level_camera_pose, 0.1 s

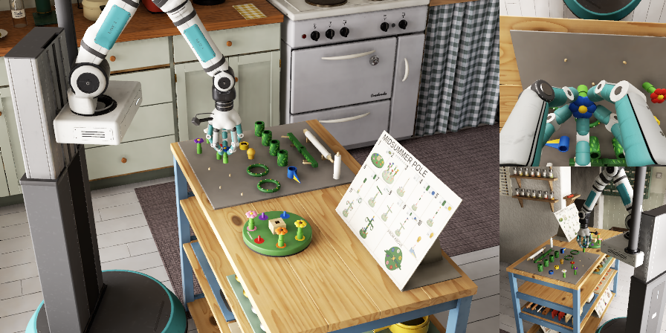R -90 1137 2079, 0 100 1, 54 0 84, 28, tips 0 -23 146, 22 -7 146, 13 18 146, -13 18 146, -21 -7 146. Base. Camera 2073, 0 50 86, 100 1 0
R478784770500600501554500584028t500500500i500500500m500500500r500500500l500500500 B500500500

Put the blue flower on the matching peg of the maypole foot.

R486783759500600500554500584013t500509496i489503495m494492495r505491495l511505494
